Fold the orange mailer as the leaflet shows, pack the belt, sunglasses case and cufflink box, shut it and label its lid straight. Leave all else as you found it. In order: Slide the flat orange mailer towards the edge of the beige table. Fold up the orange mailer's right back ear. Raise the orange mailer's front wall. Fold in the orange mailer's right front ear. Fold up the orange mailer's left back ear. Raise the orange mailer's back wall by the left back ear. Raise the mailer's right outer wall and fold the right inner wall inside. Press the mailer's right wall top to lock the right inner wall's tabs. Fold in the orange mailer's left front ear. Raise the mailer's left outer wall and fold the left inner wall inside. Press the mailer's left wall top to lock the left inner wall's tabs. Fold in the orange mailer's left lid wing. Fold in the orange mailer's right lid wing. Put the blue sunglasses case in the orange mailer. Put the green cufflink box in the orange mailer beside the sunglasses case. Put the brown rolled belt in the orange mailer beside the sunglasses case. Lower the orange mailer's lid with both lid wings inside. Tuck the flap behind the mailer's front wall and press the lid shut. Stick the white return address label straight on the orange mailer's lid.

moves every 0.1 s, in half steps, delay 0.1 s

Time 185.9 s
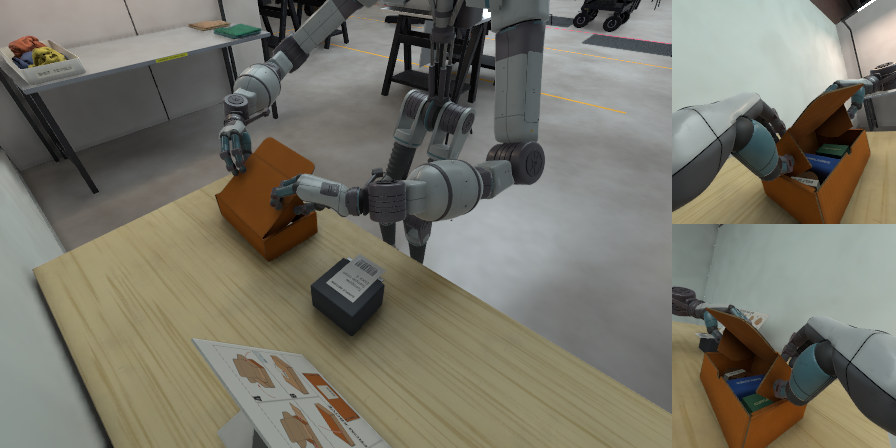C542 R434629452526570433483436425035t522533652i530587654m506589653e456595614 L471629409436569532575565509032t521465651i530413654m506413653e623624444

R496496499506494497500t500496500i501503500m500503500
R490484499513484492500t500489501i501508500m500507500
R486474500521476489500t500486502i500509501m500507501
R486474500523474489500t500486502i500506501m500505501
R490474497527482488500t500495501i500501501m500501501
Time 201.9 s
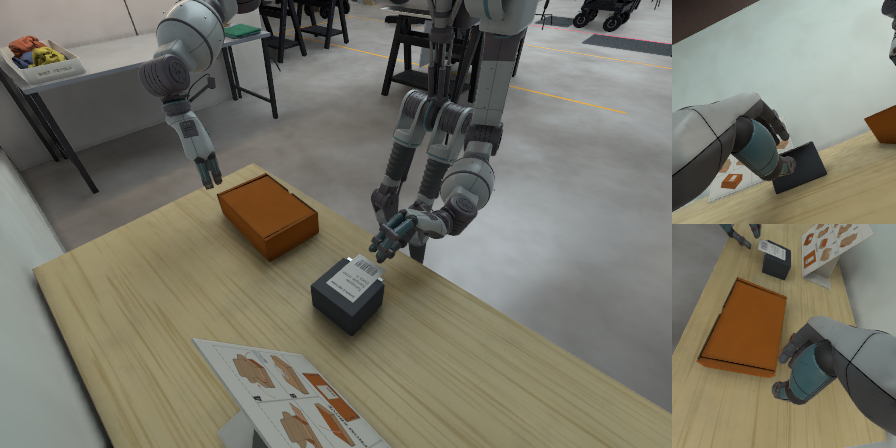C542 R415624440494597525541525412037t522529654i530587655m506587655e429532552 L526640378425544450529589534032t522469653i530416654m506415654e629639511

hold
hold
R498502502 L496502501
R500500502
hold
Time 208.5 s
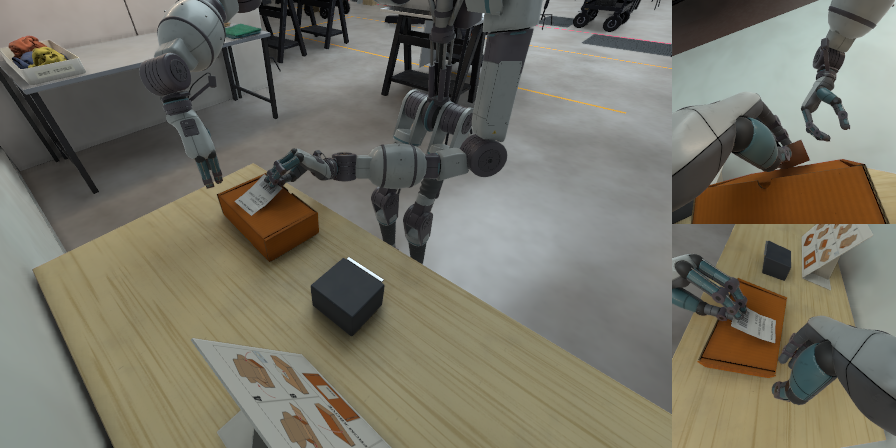C542 R415623440493597525541525412037t522529654i530587655m506587655e429532553 L456632439418530451510591540000t522450651i529434654m506433654e617638480

hold
hold
Lt501491497i500509496
L502500498
hold
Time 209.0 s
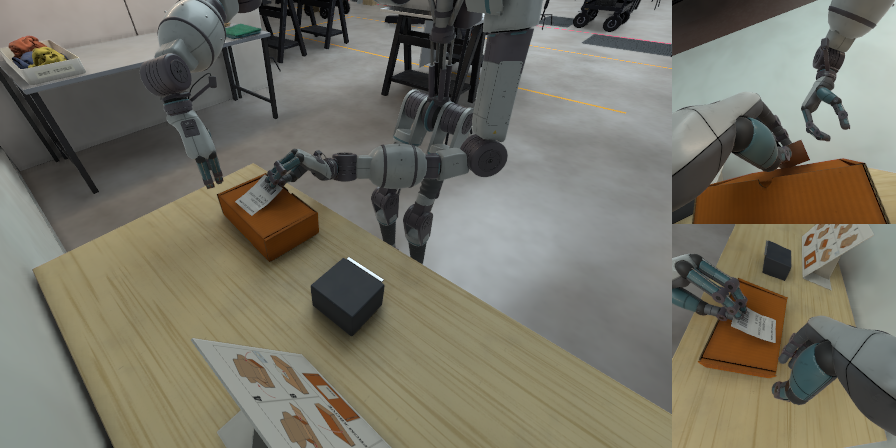C542 R415624440493597525541525412037t522529654i530587655m506587655e429532553 L456632439418530451510591540000t522450651i529434653m506433654e617638480

hold
hold
L500498502497504494500
L500498500494508487500
L500498498494510485500
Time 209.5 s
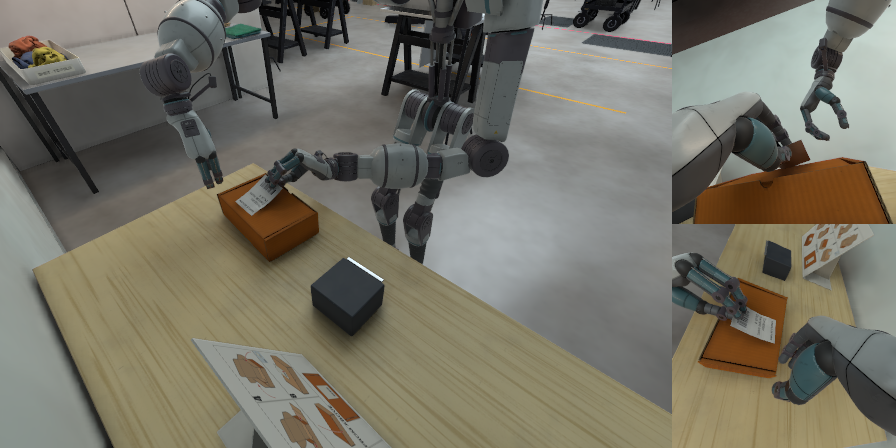C542 R415624440494597525541525412037t522529654i530587655m506587655e429532553 L456632439419532452513592538000t522450651i529434653m506433654e618638479

L500498500494510487500
L502498500494510487500
L502498500494510487500
L500498500497506490500
hold
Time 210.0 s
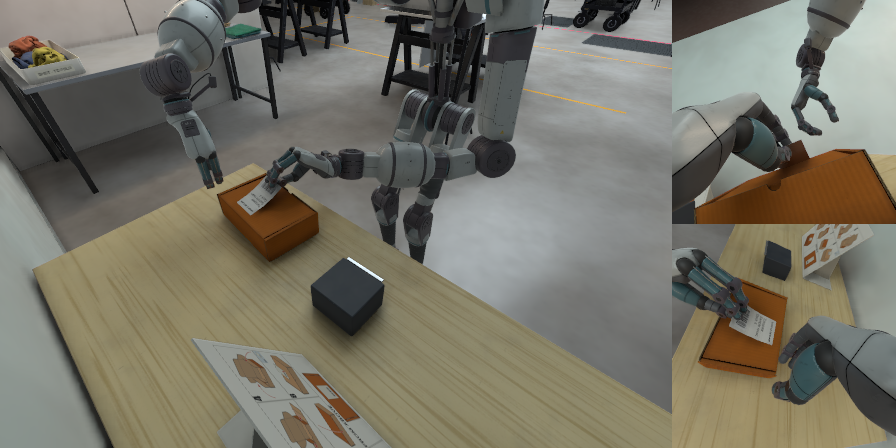C542 R416623440493597525541525412037t522529654i530587655m506587655e429532552 L456632439419540457528591531000t522450651i529434653m506433654e622637477

hold
hold
R529512490498500498500
R560524478496500499500
R575530474496500499500e503512492
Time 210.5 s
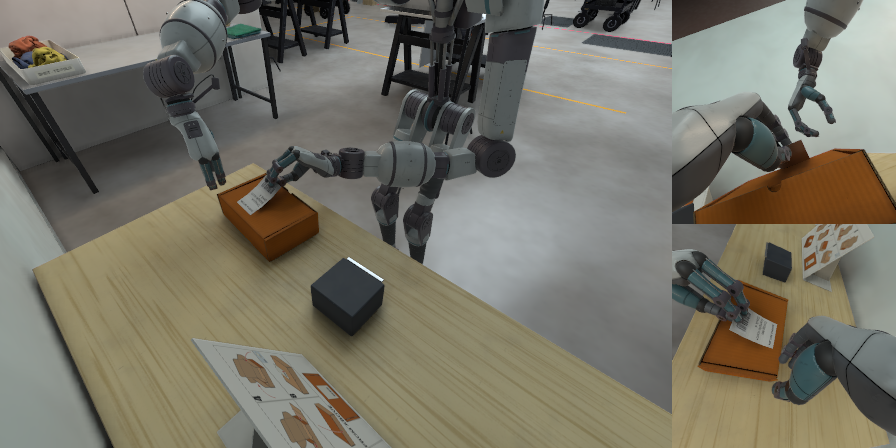C542 R420625439494597524541524412037t522529654i530587655m506587655e430532553 L456632439419540457529591531000t522450651i529434653m506433654e622637477

R571526474494500497500e503508492
R569526475494500497500e505510489 L497500496
R566528477494500497500e507514489 L496502497
R543528486 L493502495
R514528496 L493500495
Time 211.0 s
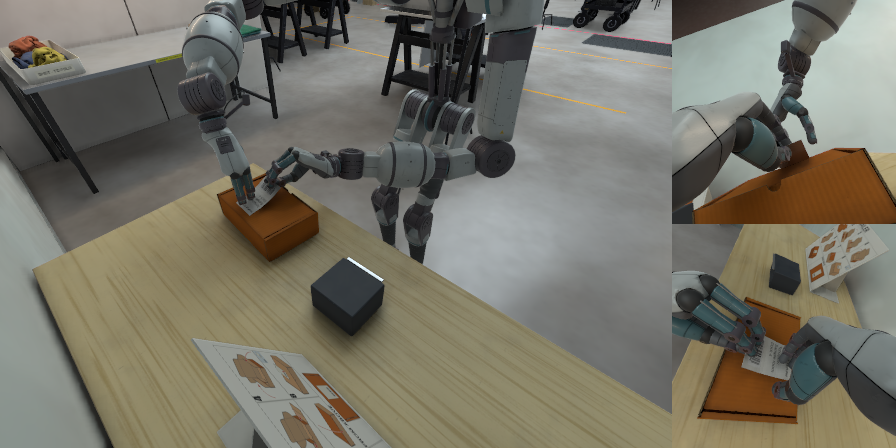C542 R438633432496598519542519411037t522529654i530587655m506587655e431536549 L455632438419540457529591531000t522450651i529434653m506433654e621637477

R500524500 L496500497
R500518500
R500520502
R499524504
Ri500503501
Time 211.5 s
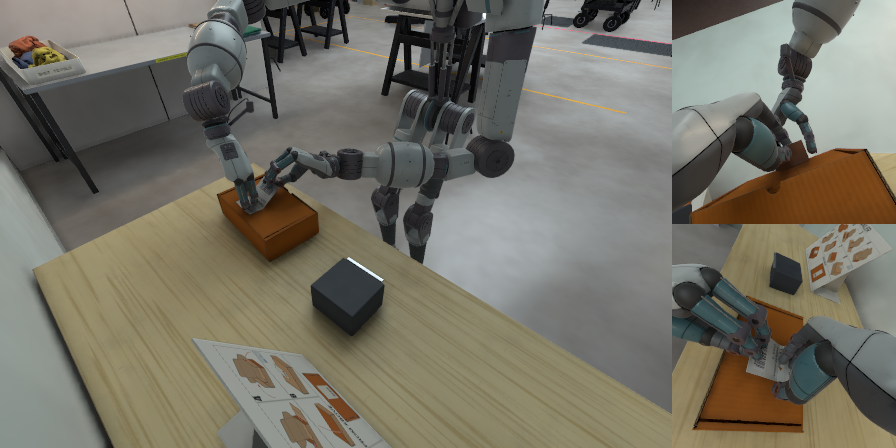C542 R439636431497598518542518411034t522529654i530583654m506584653e432539549 L455632438419540457529591531000t522450651i529434653m506433654e620637477

R499520506i500506501m500504502
R499520504m500505503
Ri501508502m500506503 Lt501492497i500509497m500506496
Ri501509502m500507503 Lt501494498i500506498m500504497
Ri501510502m500508503 L497496496t500498499i500502499m500501499
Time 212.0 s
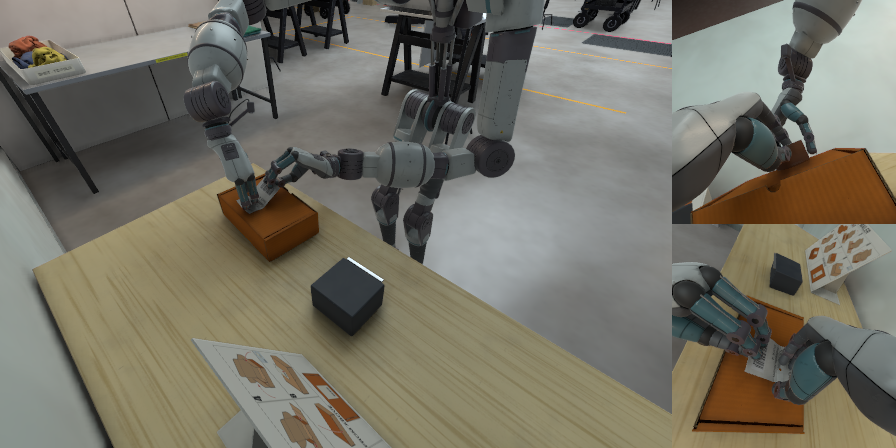C542 R439636431496598517542517411033t522529654i529582653m506583653e432539549 L455632438419541457529591531000t522450651i529435653m506434654e620637477

Ri501511503m500509504 L496492497t500499500i500499500m500499501
Ri501512503m499510504 Lt500501500i500499500
Rm499510504 L498496498i500499500m500499500
Ri501513502m499511504 Lt500501500i500499500m500498500
Ri501513502 Lt501502500i500497500m500496500
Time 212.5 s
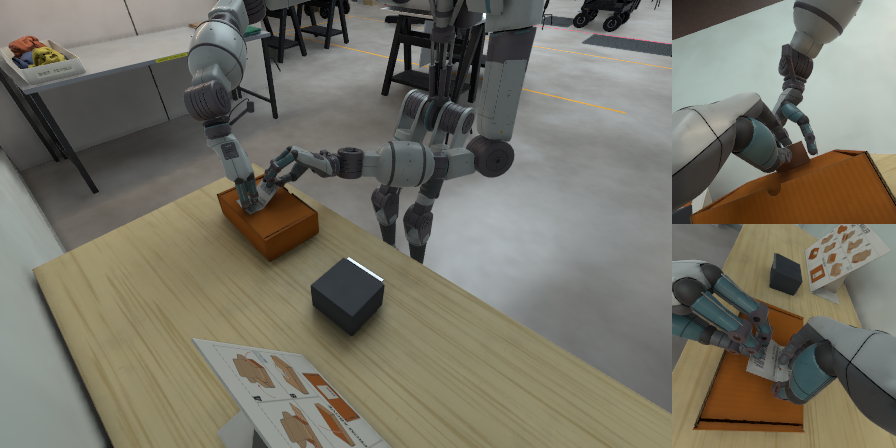C542 R439636431496598517542517411034t522529654i530583654m506584653e431539549 L455631438419541457529591531000t521453652i530433653m505432654e620637477

Ri501514502m499511504 Lt501508500i500492500m500491500
Ri501515502m499512504 Lt501511501i500491501m500491500
Lt501512501i500492501
Ri502515502m499512504 Lt501509501
Ri502515502m499512504 Lt501506501
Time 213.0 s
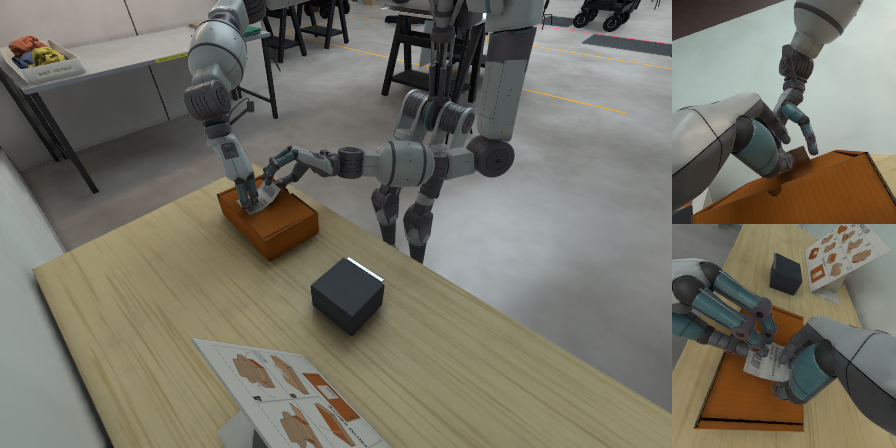C542 R439636432496598517542517411035t522529654i530585654m506585654e431539549 L455631438419540457529591531021t521464653i530423654m505422654e620637477

Rm499513504
Ri501515501 L502500502
Rm499513504 L509500507t502500500
Ri501515501m499513504 L513500510t502498500
L515498510t500495500e518500500
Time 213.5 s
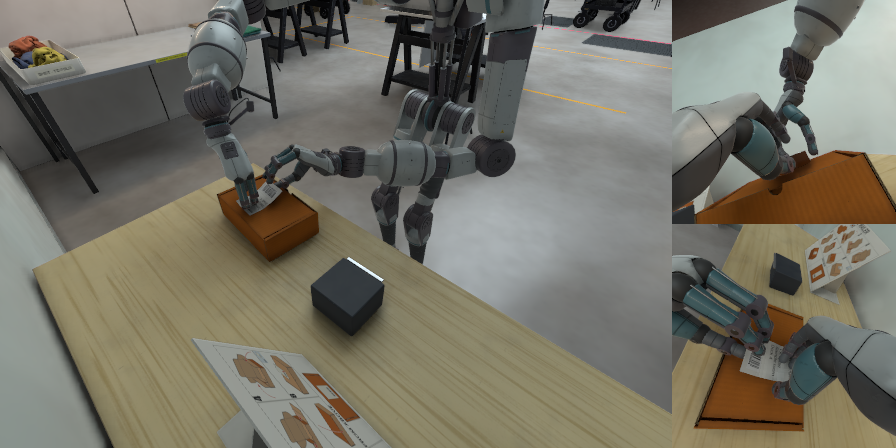C542 R439636432496598517541517411037t522529654i530588654m506586654e431539549 L457631440419540457529591531026t522469653i530422654m505422654e622637478

Ri501513502m500514504 L513498510t499494500e518500500
Ri501512502 L511500511
Ri501511502 L511500511
L519498510
L546496510
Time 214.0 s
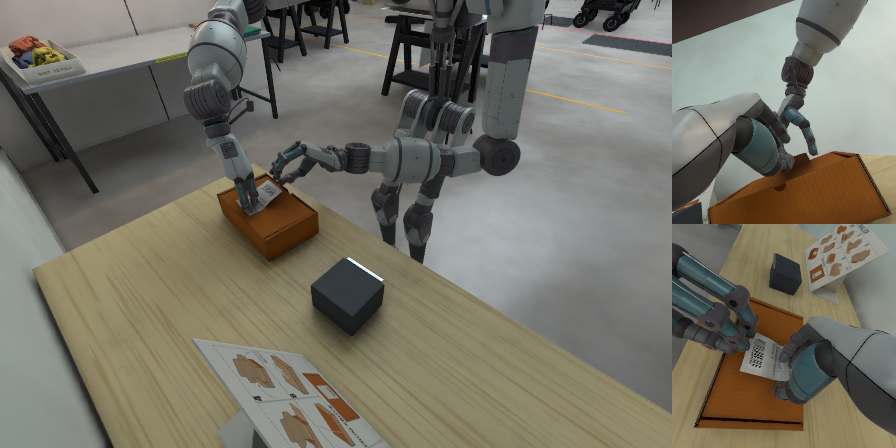C542 R438636432496599517541517411038t522529654i530589655m506587654e431539550 L461630444419540457529591531020t521463653i530422654m505422654e626637479

Ri500510502 L573494506
Ri500509502m499513504 L582492477
L577490441e577472457
L573490424
Ri500508501 L567492427
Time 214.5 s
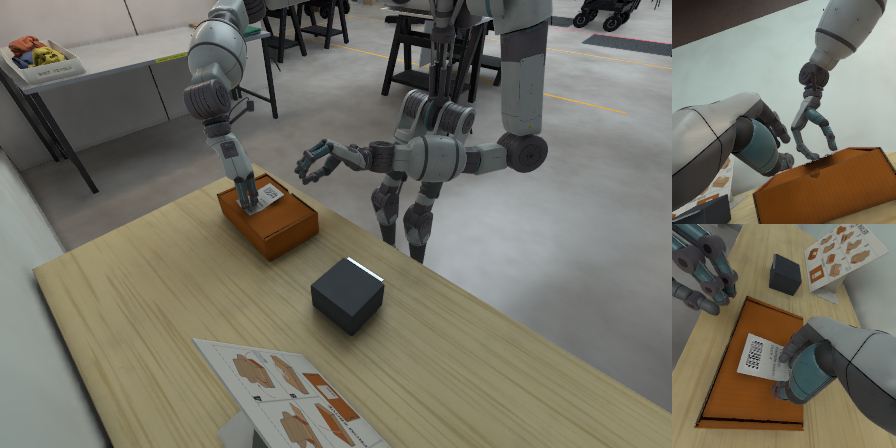C542 R439636432496599517541517410039t522529654i530589655m505588655e431539550 L481627438419540457529591531020t521462653i530422654m505422654e644634477

Rm500512504 L542498454
L512500482
Ri500508501
hold
hold
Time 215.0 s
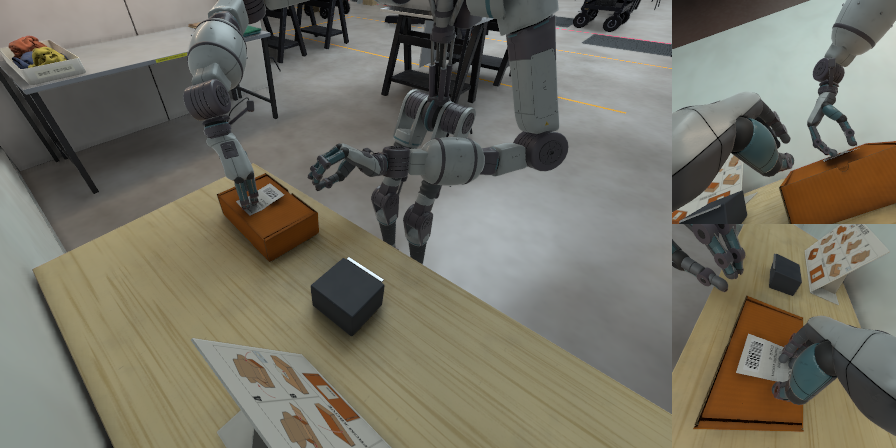C542 R439636431496599517541517411038t522529654i530588655m505587655e431539549 L488625431419540457529591531020t521462653i530422654m505422654e654629470

hold
Ri500507500 L497504494
Rm501512503 L495506493
hold
hold
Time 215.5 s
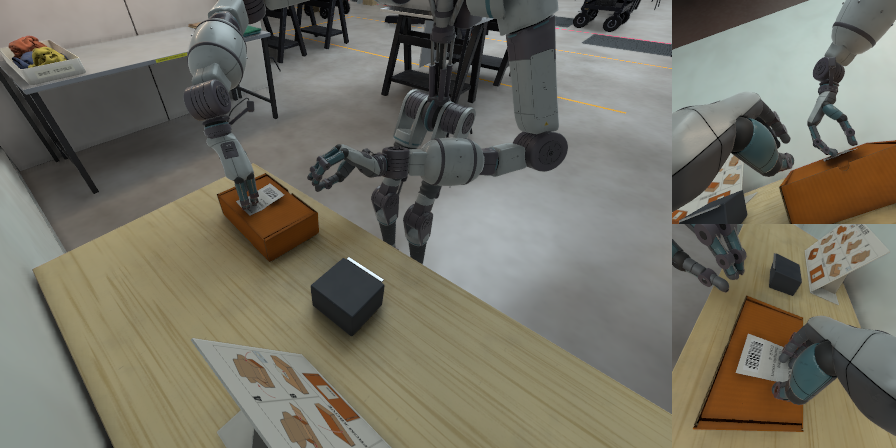C542 R439636431496599517541517411038t522529654i530589655m506587654e431539549 L488626430419540457529591531020t521462653i530422654m505422654e653629470

Ri500506501
Ri500505501m500513504
R500522502 L503500494t500502500i500497500m500497500
R499516504 L518492482t500506500i500493500m500494500
R497510504i500504501 L532486468t500509500i500490500m500491500
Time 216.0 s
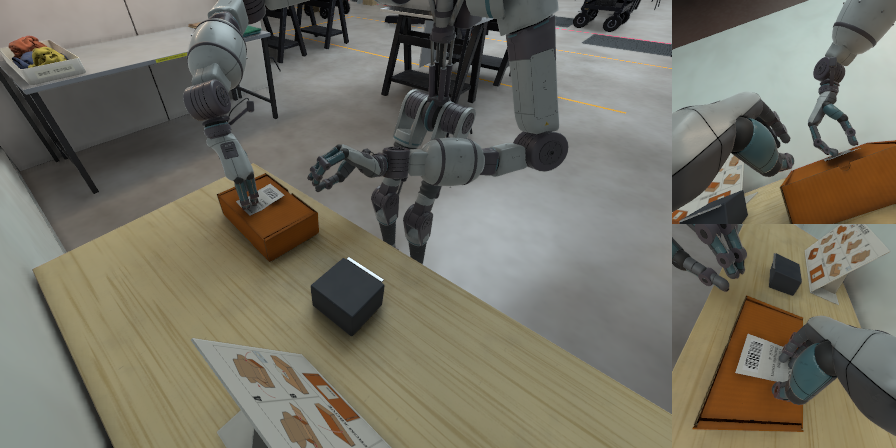C542 R439636431496599517541517411039t522529654i530589655m506587654e431539549 L489625430419540457529591531022t521463653i530421654m505420654e653629470

R498506502 L539482462t500511500i500489500m500489500
R502498502i499500500 L540482464t500512500i500489500m500489500
R507490507i500497500m500510503e498484500 L540482464t500512500i500489500m500489500e541472472
R516484516i500495499m500506501 L540482466t500512500i500489500m500489500e541470472
R532488528m500499500 L542482466t500512500i500489500m500489500
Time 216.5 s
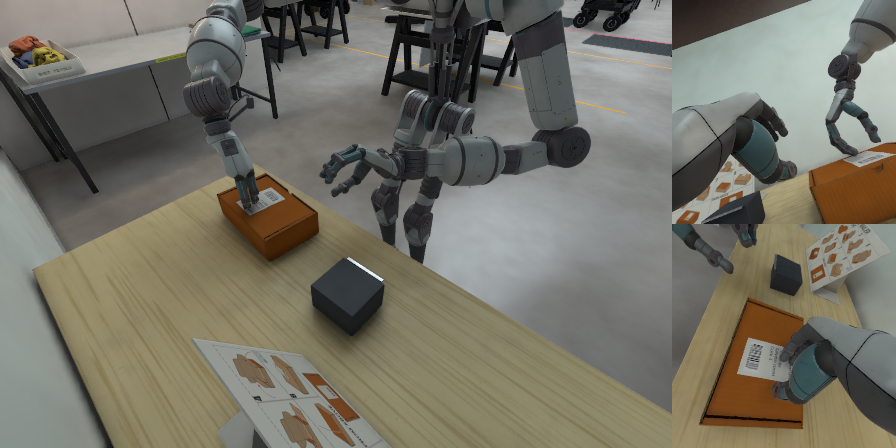C542 R439634433496598518542518411045t522529654i530591655m506598658e431537550 L499620420419540457529591531055t521479653i530404654m505404654e663623464

R541502535m500491497 L537484473t500512500i500489500m500489500
R526518527i500499500m500489497 L520494485t500512500i500489500m500489500
R509526509 L505500495t500511500i500489500m500488500
R500530500 Lt501510500i500490500m500490500
R500524498
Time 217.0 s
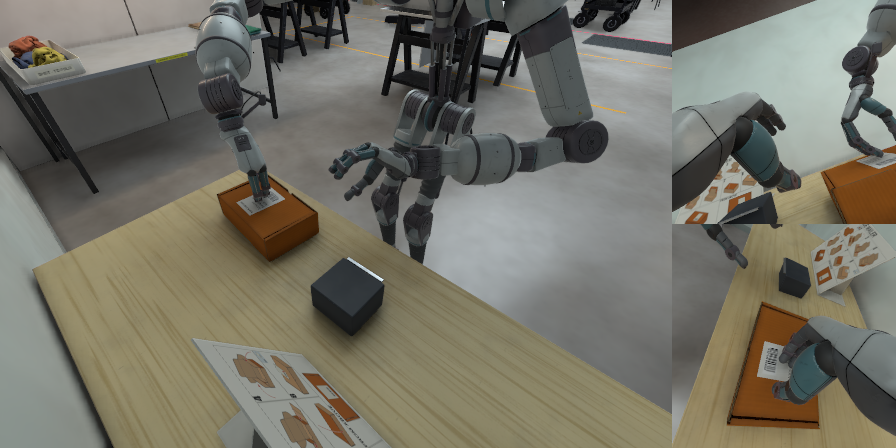C542 R446635438496598519542519411038t522529654i530587655m506588655e429536555 L505617416419540457529591531090t521497654i530387655m505387654e670617460

R500506500e501498496
R501494504e498488500 Lt500501500
R507482507
R516480516
R532486530
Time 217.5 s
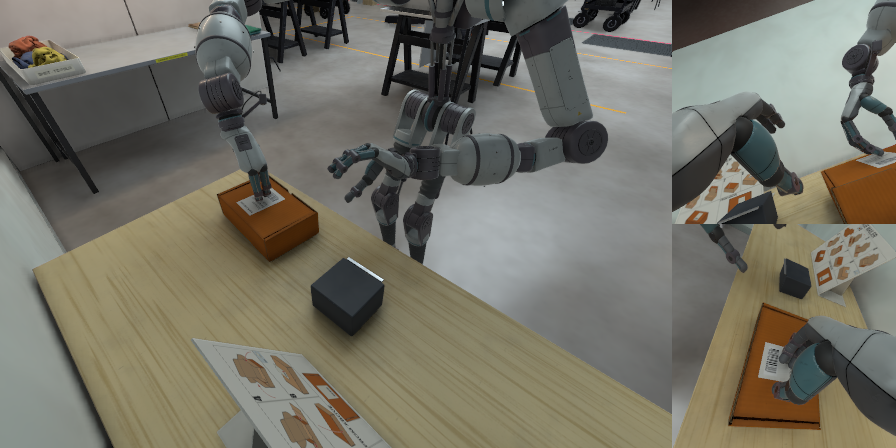C542 R447634439496598519542519411037t522529654i530587655m506587655e429535555 L505617415419540457529591531099t522502654i530383655m505383654e670618460

R541502537
R527518525e498500512
R507524507e502506498
R500522498
R500520498
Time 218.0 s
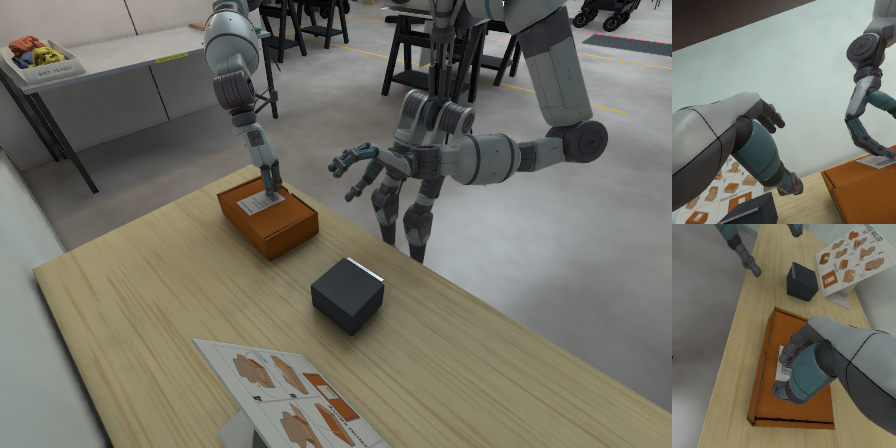C542 R453635445496598519542519411037t522529654i530587655m506587655e428533560 L505617416419540457529591531099t521502654i530383655m505383654e670618460

R500516500
hold
R499502504
R501492504
R507480507m499502501
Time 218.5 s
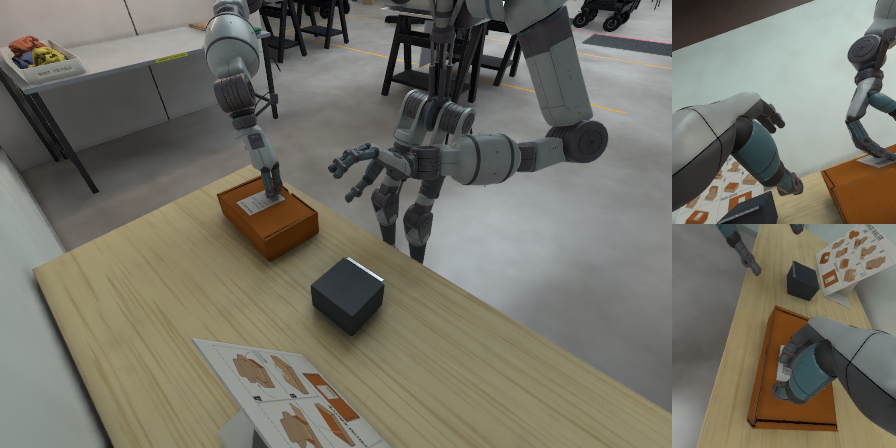C542 R453636445496598518542518411037t522529654i530587655m506586654e428534560 L505617416419540457529591531099t521502654i530383655m505383654e670617461

R500468512t500498500i500503500m500503500
R464458519t500494500i500506500m500506500e494478527
R430452523t500491500i500509500m500509500e492478533
R410448524t500489500i500510500m500510500e493482537
R410452524t500489500i500510500m500510500e494486533
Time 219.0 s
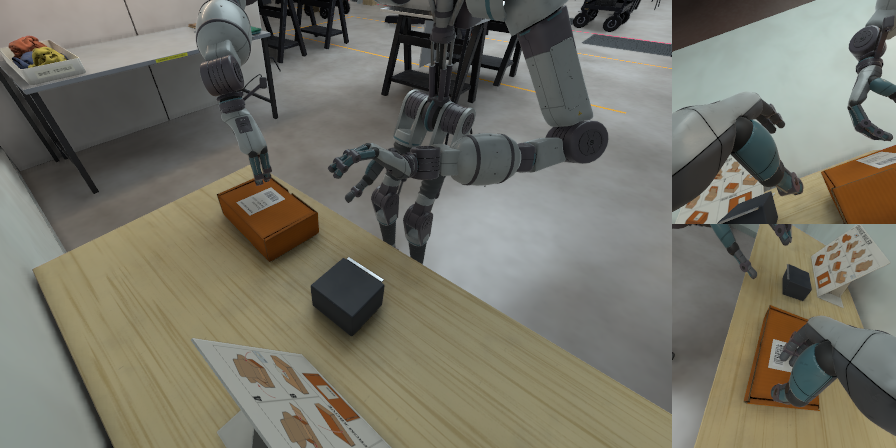C542 R444626449496598518542518411051t522523654i530594655m506594655e426529565 L505617415419540457529591531099t521502654i530383655m505383654e670617460

R412452524e496486529
R412448522e497484525
R412448524e497484521
R424456522e498488514
R457478514
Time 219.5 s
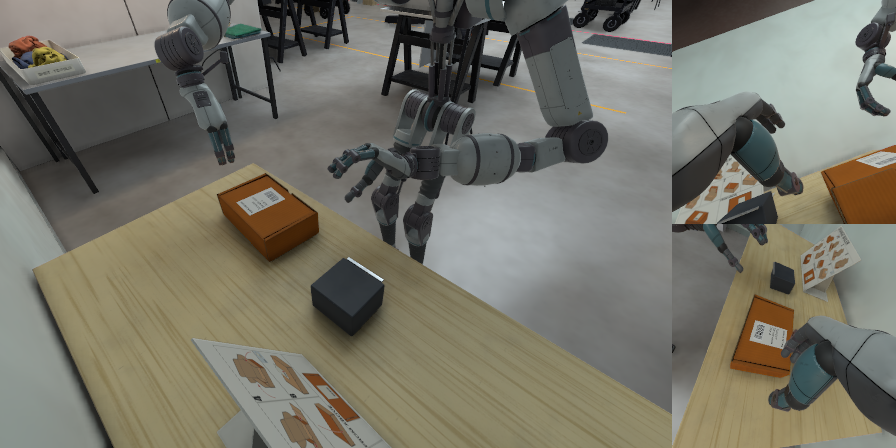C542 R420612455497598519542518411068t522514654i530602655m506602655e425525574 L505617415419540457529591531099t521502654i530383655m505383654e670617460

hold
R502504498
hold
L500500500
hold
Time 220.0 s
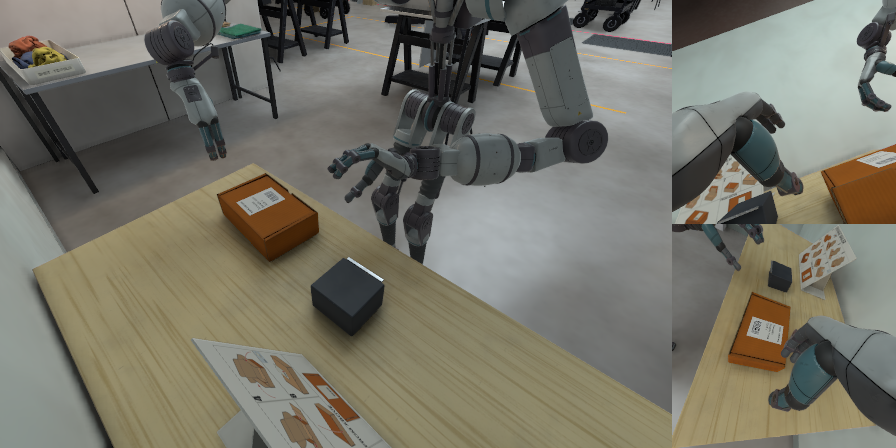C542 R417610456496598519542519411068t522514654i530602655m506602655e425524574 L505617415419540457529591531099t521502654i530382655m505383654e670617461

L501500504
R500500500 L503498504
hold
hold
hold
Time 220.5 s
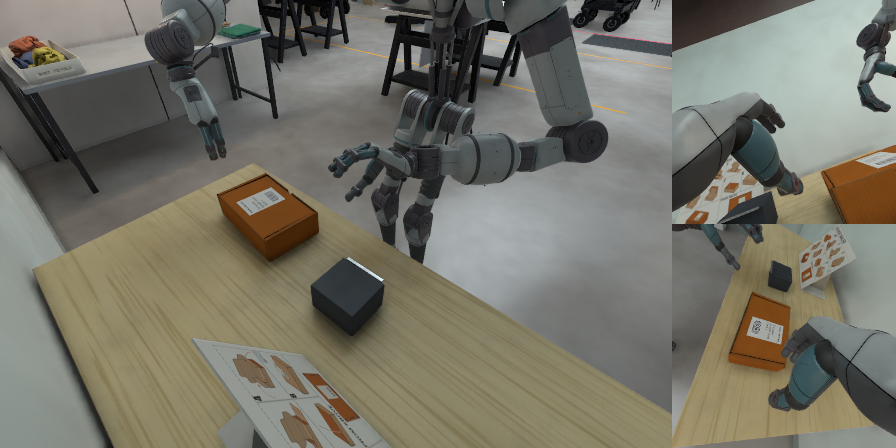C542 R417610456496598519542519411068t522514654i530602655m506602655e425524574 L505617416419540457529591531099t521502654i530382655m505383654e670617461

hold
hold
hold
hold
hold
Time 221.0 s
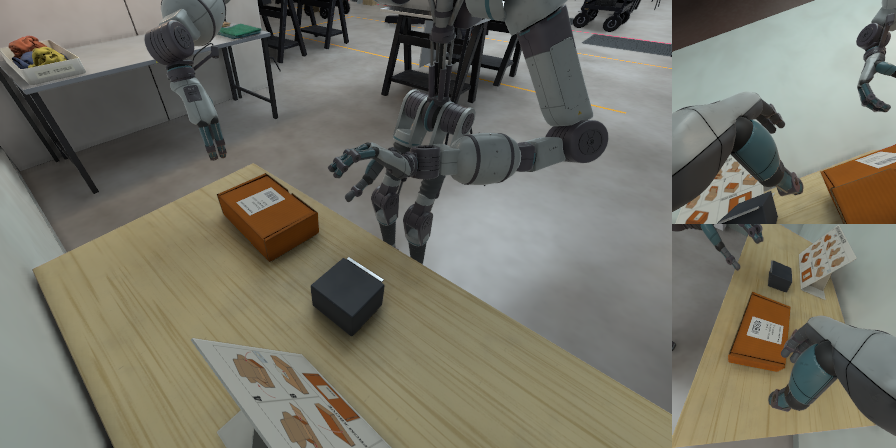C542 R417610456496598519542519411068t522514654i530602655m506602655e425524574 L505617416419540457529591531099t521502654i530382655m505383654e670617461

hold
hold
hold
hold
hold
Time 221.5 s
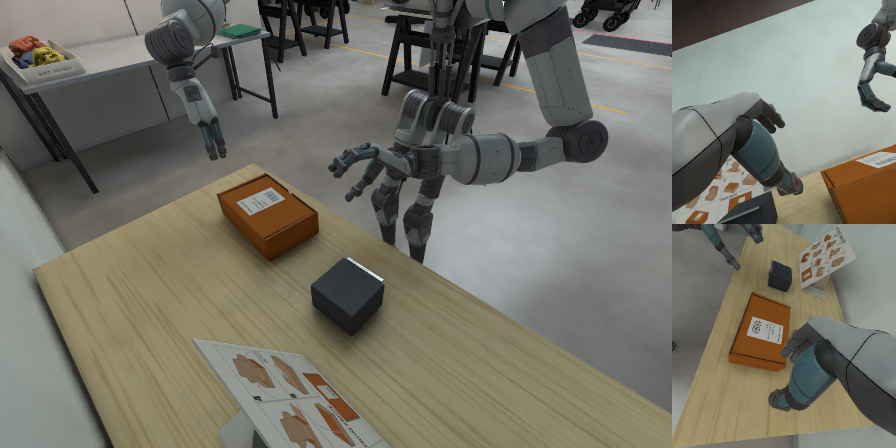C542 R417610456496598519542519411068t522514654i530602655m506602655e425524574 L505617416419540457529591531099t521502654i530382655m505383654e670617461

done
